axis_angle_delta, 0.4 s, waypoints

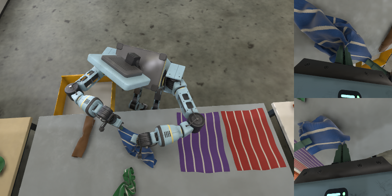R 491 0 927, 5 30 -95, -15 -94 -30, 2. L 545 138 917, 0 -35 -94, 0 -94 35, 3. Base. Camera 707 327 2000, -41 -20 -89, -34 94 -5

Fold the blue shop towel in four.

right position: -0.6 -4.6 -3.2; rotation: -0.87 0.28 -0.41 0.4; gripper: 0.0
left position: -0.6 -4.5 -3.6; rotation: 0.97 0.01 -0.23 1.7; gripper: 0.5
base: 0.0 0.0 0.0
